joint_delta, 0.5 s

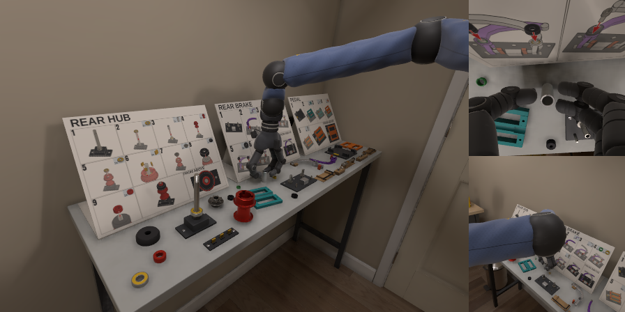R joints 114 63 -129 90 -72 10 -124, 735 -627 25, -1 0 -100, -51 -86 0, 28, tips 0 -26 158, 15 24 160, -15 25 160. Torso joints 674. Base. Camera 548 162 421, 34 -86 -38, -92 -39 7

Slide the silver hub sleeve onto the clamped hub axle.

R499500500500502499500485t500507500i500491500m500491500 B500500500
